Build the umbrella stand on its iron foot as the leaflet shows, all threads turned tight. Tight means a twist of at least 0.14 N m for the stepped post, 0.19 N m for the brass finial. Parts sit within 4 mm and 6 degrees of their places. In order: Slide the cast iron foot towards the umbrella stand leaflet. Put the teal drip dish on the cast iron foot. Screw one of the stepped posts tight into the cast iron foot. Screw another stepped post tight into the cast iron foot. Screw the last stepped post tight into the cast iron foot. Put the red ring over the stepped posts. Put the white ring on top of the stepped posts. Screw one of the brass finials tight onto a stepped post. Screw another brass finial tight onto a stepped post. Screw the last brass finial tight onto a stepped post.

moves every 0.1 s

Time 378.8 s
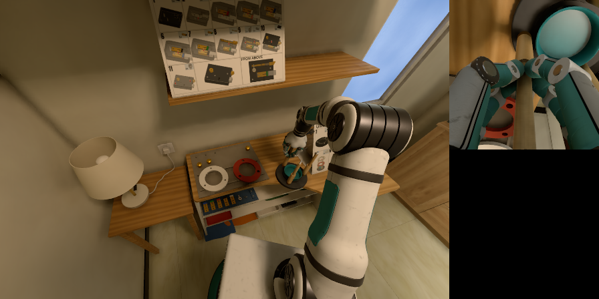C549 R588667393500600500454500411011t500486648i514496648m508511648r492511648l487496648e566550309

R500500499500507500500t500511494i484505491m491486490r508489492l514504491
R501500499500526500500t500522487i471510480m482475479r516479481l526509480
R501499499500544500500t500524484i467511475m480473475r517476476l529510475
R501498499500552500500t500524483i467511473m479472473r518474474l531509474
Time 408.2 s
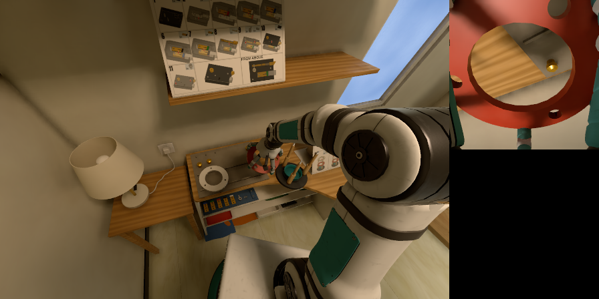C549 R550654379500594535462467587154t500407645i586473646m548567647r453565647l418474647e551533281

R537448491508497496500
R544454495504497495500
R548461500499497495500
R550469502495497496500
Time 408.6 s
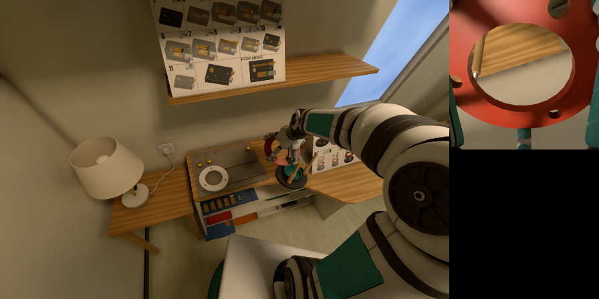C549 R569635378504592539456467583154t500407645i586473646m548567647r453565647l418474647e553529265

R549484503488497498500
R547499504482498500500
R545508505479498501500
R542512505479497502500t500518505m484480503r515481503l522506505
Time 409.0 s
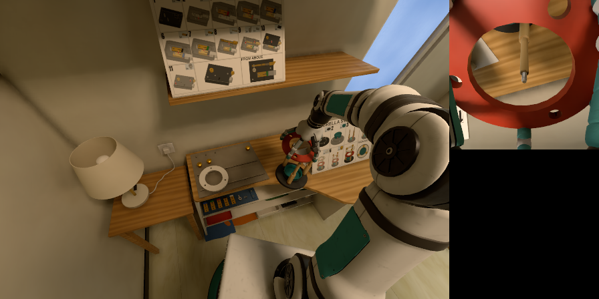C549 R588635379502599514452489587154t500407645i586473646m548567647r453565647l418474647e559532278

R532510503484498502500
R520506501489499502500
R509502499
R503500499
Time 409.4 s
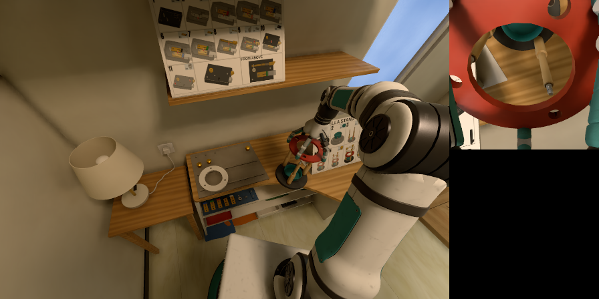C549 R596638379499600500451500587154t500407645i586473646m548567647r453565647l418474647e565537289

R500499499500500499500
R500499499
Rt500517505l522507505
R501500499
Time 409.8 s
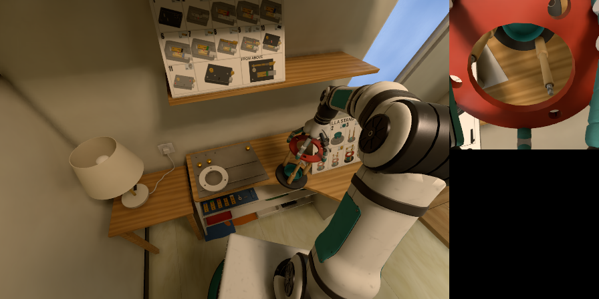C549 R596638380500600500451500587154t500407645i586473646m548567647r453565647l418474647e565538290

R500505499
R500511500
R500517501500499500500
R500521501
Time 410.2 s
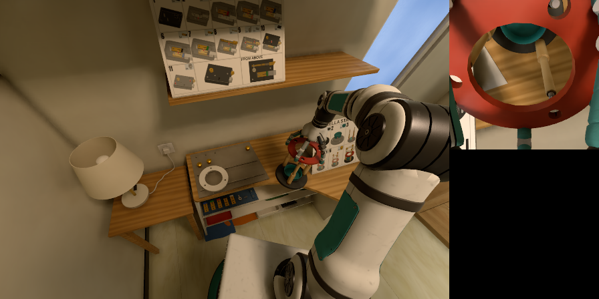C549 R596644380500600500450500587154t500407645i586473646m548567647r453565647l417474647e565539292

R500517499500499500500
R500510499t499516505r516480503
hold
hold
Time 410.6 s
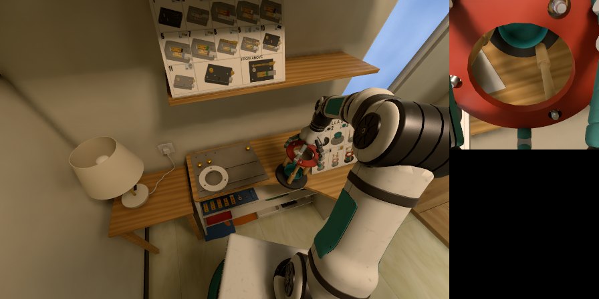C549 R596648380500600500450500586154t500407645i586473646m548567647r453565647l418474647e566540294

Rt499516505r515481503
R501499499
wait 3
R500500498t499516505m483479504r516480503
R500502498
R501503499
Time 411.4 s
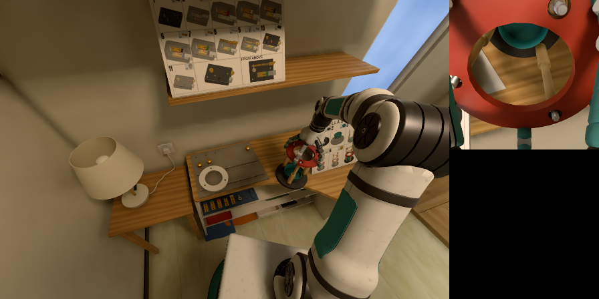C549 R596648380500600500450500586154t500407645i586473646m548567647r453565647l417474647e566540294

R501504499t499516505r515481503
R501503499
R500502498
hold
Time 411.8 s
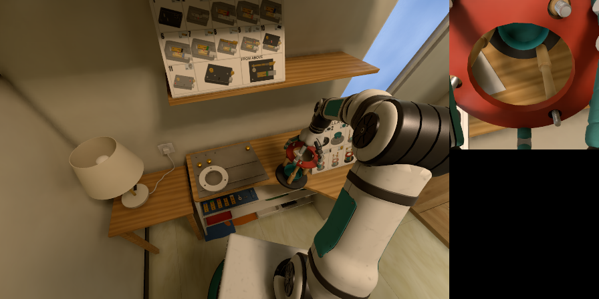C549 R596650380500600500450500586154t500407645i586473646m547567647r453565647l417474647e566540295

hold
Rt499516505r516480503
hold
R501500499
R501503499t499516505r516481503
R500507499
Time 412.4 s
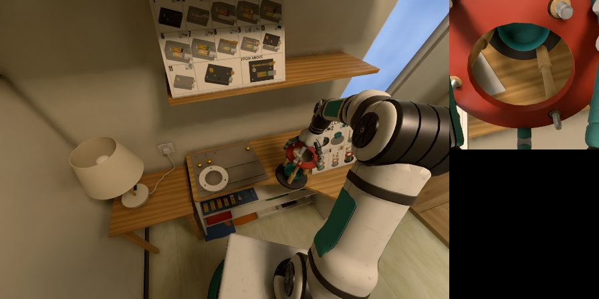C549 R596651380500600500450500586154t500407645i586473646m547567647r453565647l417474647e566541295

R500515499
R500521499
R500524499
R501526499
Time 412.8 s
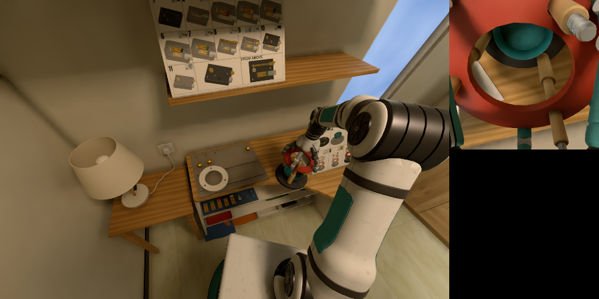C549 R596661380500600500450500586154t500407645i586473646m548567647r453565647l417474647e568543298

R501525499
R500522499
R500517499
R500513498
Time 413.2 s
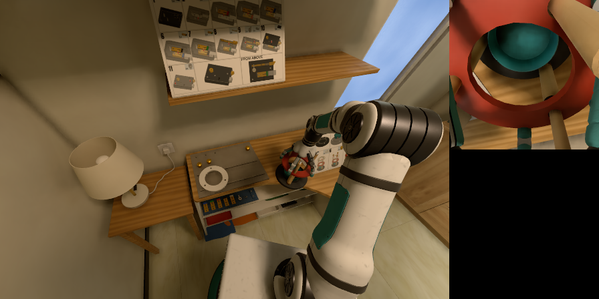C549 R596671380500600500450500586154t500407645i586473646m548567647r453565647l417474647e569546303

R500508498
R501504499
Rt499516505m482479503l523507505
hold
hold
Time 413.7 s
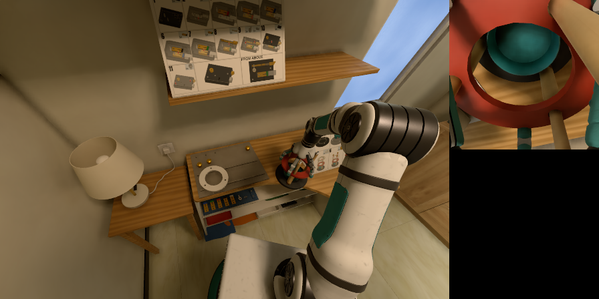C549 R596672380500600500450501586155t500406644i587473646m548567647r453565647l417474647e569547304

R500501499t500508503i489503504m491489503r508490502l511504503
Rt500501500i500500501m500500501r500500501l500500501
Rt500499500i501500500m500501500r500501500l499500500
Rr500501500
Ri500500499m500501500l500500501
Rt500500501r499501500l499500500
Rt500496498i504498497m503504500r497504500l496499498
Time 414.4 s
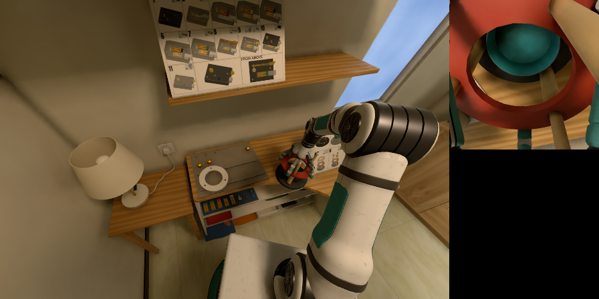C549 R596673380500600500450500586158t500404644i589473645m549569647r452567647l414473647e569547304

R501498499t500495497i507497495m507509497r492511497l493497496
R501491499t500494495i509496494m509510494r490512494l490496494
R500482499i508497494m508509493r492511493l491496494
R500471499t500499498i504498497
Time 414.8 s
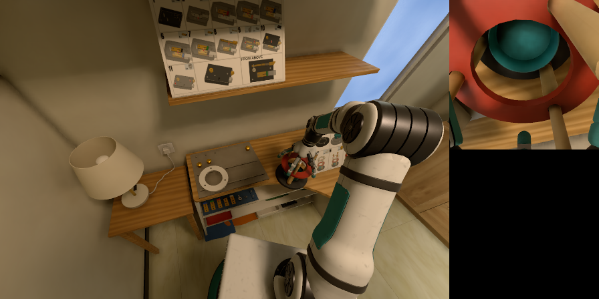C549 R596669380500600500450500586158t500398640i597469639m557579642r443579642l405470642e569546302

R500461499i501499499l498499498
R501456499i498500501
R500455498501500500500t500503502i496501503m499498501r501498501l503501501
R494459497502500500500i496501503m498498502
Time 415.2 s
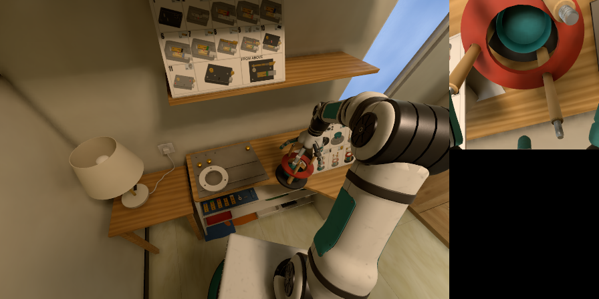C549 R596651380500600501450500586158t500399639i597469639m560582640r441582640l404469640e566540294

R485465495505501500500l502500501
R469479490511502500500t500501501
R455491485516502499500l500500501
R445500483519503499500
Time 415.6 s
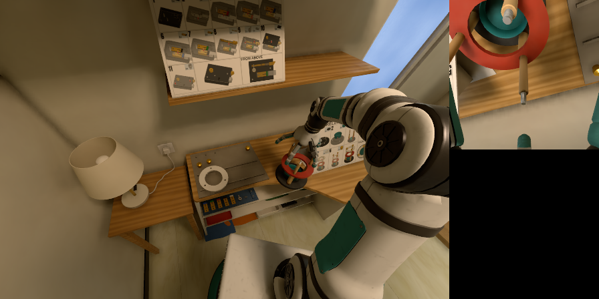C549 R583642377502599516451487586158t500401641i594469641m558580641r442580641l406469641e559533279

R440506483519504500500
R440512485516503502500
R441517489511503504500
R441522493506502506500
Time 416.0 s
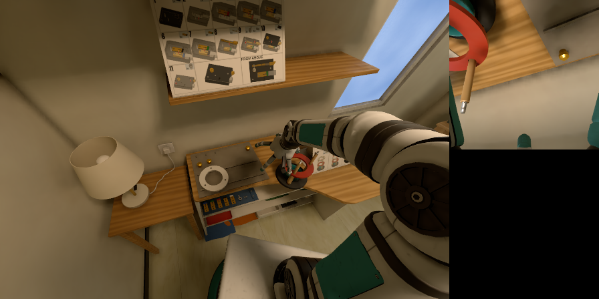C549 R557646372502592539457466583158t500401641i594469641m558580641r442580641l406469641e552529265

R442525496502502507500
R443526497499502508500
R442527497499502508500
R443527497499502508500
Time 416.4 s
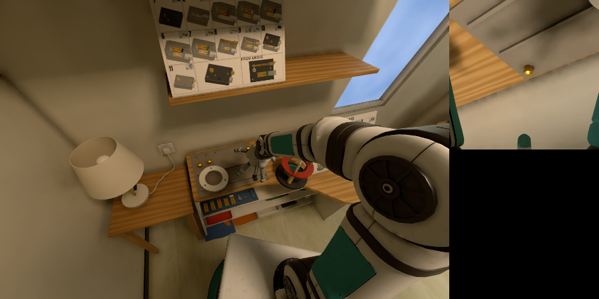C549 R531657370494591540463461584158t500401641i594469641m558580641r442580641l406470641e548530272

R444526497498501507500
R447524497496501506500
R450522497495502505500
R453521496494502503500
